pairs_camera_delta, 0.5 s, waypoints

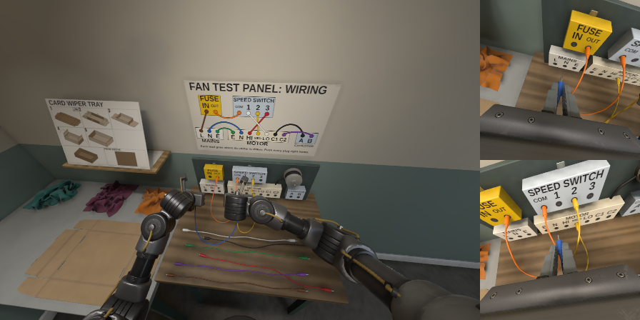R 1 166 717, 6 8 99, 100 6 -7, 11. L -189 159 719, 6 9 99, 100 6 -7, 11. Base. Head 0 40. Camera 1641, 0 -76 -64

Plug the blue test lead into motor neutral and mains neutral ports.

R: position x=+2 y=+0 z=-1 rotation rx=+0.1 ry=-0.1 rz=+0.0 grip=-11 | L: position x=+1 y=+0 z=-1 rotation rx=+0.0 ry=-0.1 rz=+0.1 grip=-11 | base forward=+0 left=+0 turn_left=-0.2
